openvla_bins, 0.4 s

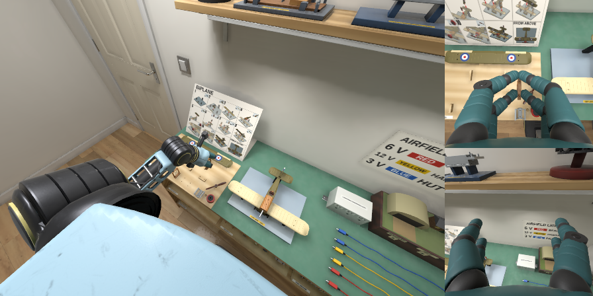R 469 17 164, 36 -52 78, 92 34 -20, 112, tips 19 -66 131, 19 66 131, -19 66 131, -19 -66 131. L -61 40 651, 31 14 94, 83 43 -34, 0, tips 19 6 130, 19 -7 130, -19 -9 131, -19 10 131. Base. Head 33 52. Camera 729, 0 -62 -79

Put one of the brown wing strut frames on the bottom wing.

128 128 128 128 128 128 255 128 128 128 128 128 128 128 128 128 128 128 128 192 152 105 126 127 127 0 128 128 128 128 128 128 128 128 128 128 128 128 128 128 128 128 128
